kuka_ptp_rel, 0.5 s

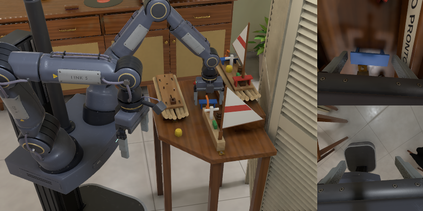R joints -14 10 6 92 -20 85 23, 407 -180 303, 0 0 -100, 0 -100 0, 110. L joints 11 34 -25 96 -4 42 86, 433 432 33, 0 0 -100, 91 41 0, 99. Torso joints 486. Base. Camera 812 -841 990, -36 72 -59, 91 41 -4

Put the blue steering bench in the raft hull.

L: PTP_REL {A1 0.00, A2 0.01, A3 -0.01, A4 -0.06, A5 0.03, A6 0.18, A7 0.00}
L: GRIP(68.0)
